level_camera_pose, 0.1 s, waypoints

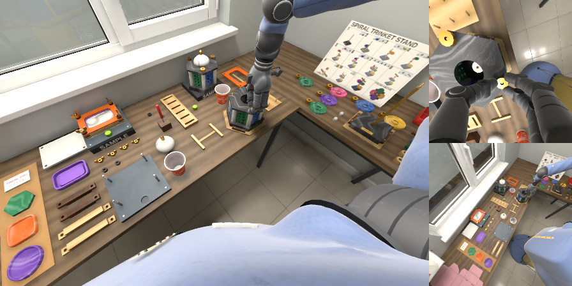R 161 493 523, 0 100 -1, 26 0 -97, 10, tips 0 -17 176, 15 16 178, -15 16 178. Base. Camera 649, 0 83 56, 100 0 0
R540623381500600499526500403010t500500500i500500500m500500500 B500500500

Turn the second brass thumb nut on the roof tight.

R540623380499600499503499400000t500525487i500481491m500480490
